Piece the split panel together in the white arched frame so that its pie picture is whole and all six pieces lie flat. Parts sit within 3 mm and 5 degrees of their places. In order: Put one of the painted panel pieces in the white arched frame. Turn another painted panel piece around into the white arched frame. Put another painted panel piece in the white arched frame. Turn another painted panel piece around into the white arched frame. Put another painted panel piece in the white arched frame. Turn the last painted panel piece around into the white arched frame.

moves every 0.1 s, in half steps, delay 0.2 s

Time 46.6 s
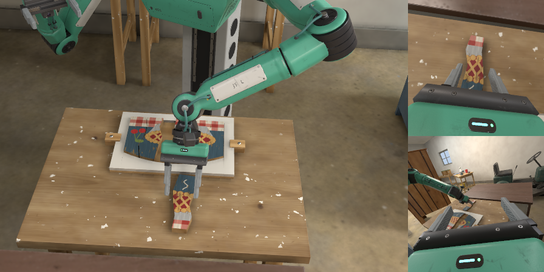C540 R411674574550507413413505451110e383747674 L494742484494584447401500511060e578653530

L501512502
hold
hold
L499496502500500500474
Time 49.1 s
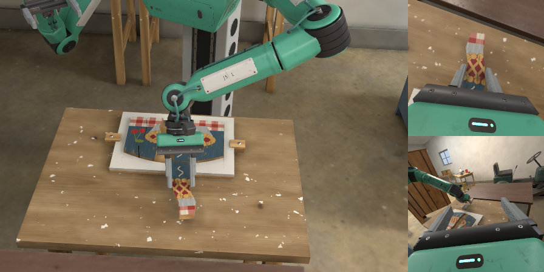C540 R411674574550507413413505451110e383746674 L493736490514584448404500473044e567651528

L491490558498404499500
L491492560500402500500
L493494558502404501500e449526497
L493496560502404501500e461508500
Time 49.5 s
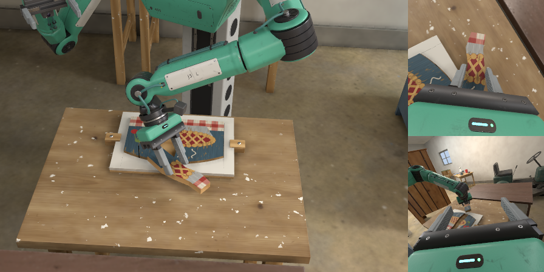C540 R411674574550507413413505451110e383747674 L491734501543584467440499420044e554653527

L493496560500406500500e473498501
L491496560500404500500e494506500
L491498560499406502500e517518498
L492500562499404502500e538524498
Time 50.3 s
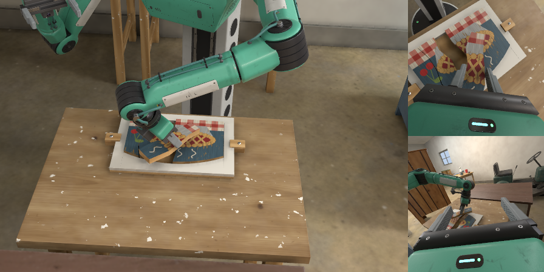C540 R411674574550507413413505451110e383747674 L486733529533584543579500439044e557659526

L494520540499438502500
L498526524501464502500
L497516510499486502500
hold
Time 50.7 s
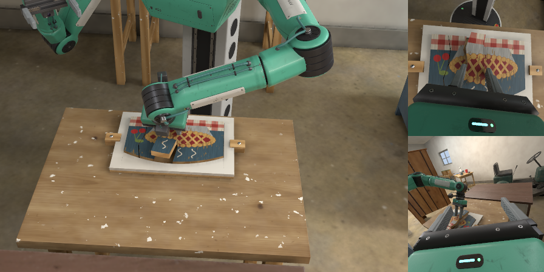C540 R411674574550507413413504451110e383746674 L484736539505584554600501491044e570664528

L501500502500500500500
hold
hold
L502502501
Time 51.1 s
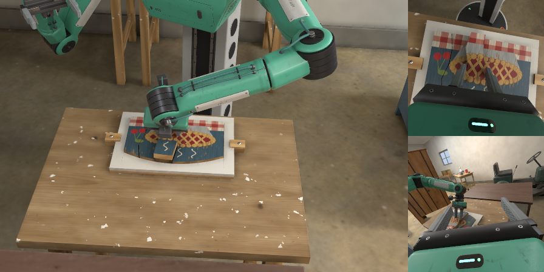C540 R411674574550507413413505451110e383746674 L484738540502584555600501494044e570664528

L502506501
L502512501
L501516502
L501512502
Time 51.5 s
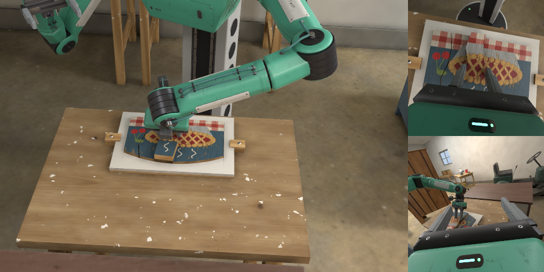C540 R411674574550507413413505451110e383746674 L484739540502584555600501494044e570665528

L499508502
hold
L501500502500500500510
L501500502500500500508
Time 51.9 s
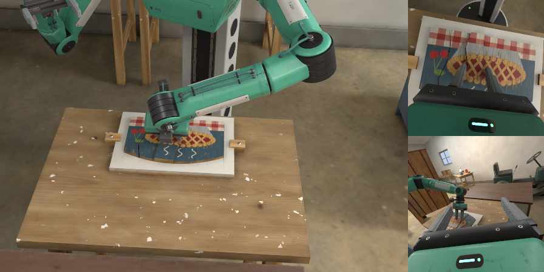C540 R411674574550507413413505451110e383746674 L484742540502584555600501494044e570667528

hold
hold
hold
hold
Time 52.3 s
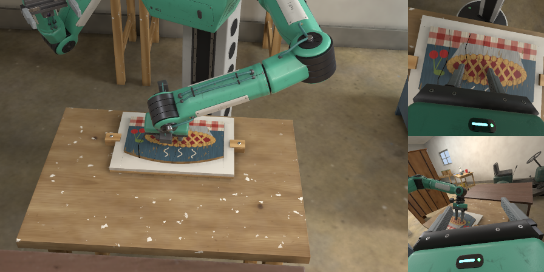C540 R411674574550507413413505451110e383746674 L484742540503584555600501494052e570667528

L502486501
L502470501
L503452503e508476500
L510438503500500500511e512464503
Re501500498 L522424504
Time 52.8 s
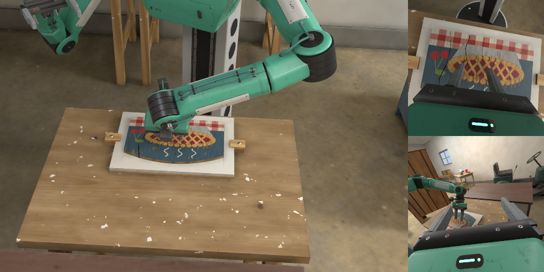C540 R411674574550507413413505451110e383746674 L485738540503584555600501494052e571664528

L534418505500500500514
L546420506
L552434507
L544450505
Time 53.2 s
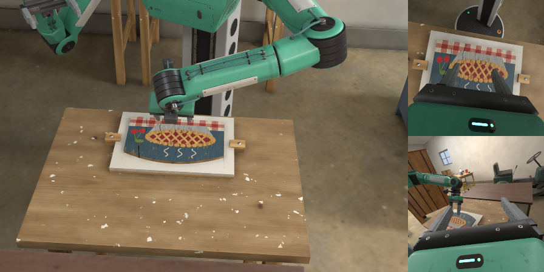C540 R411674574550507413413504451110e383746674 L489724540502584554600501494074e576656530

L531468506
L515486504
hold
L499498502
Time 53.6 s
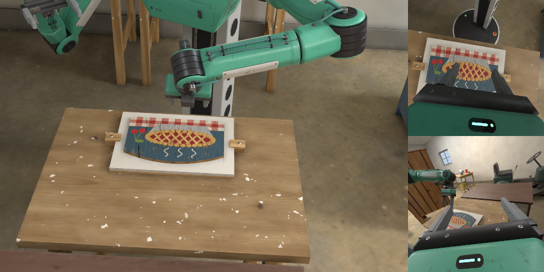C540 R411674574550507413413505451110e383746674 L499712541502584554600501494074e587652533

hold
L501498502
hold
hold
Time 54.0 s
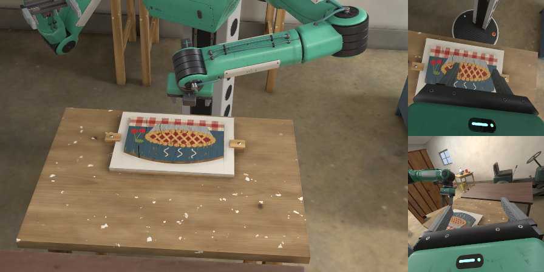C540 R411674574550507413413505451110e383746674 L499712541503584555600501494074e587652533

hold
hold
hold
hold
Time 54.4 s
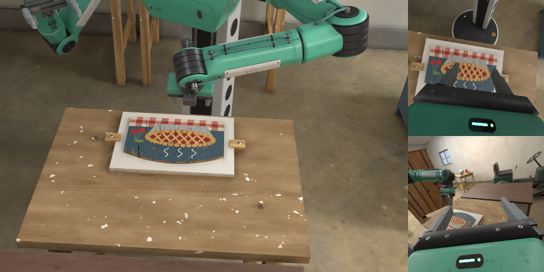C540 R411674574550507413413505451110e383746674 L499712541503584555600501494074e587652533

hold
hold
hold
hold
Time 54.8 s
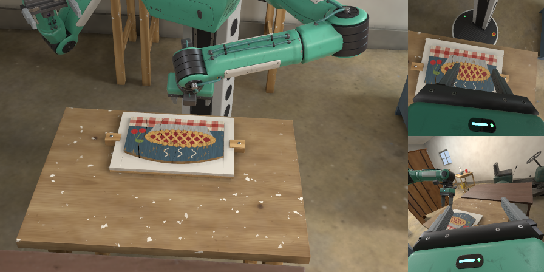C540 R411674574550507413413505451110e383746674 L499712541503584555600501494074e587652533

done
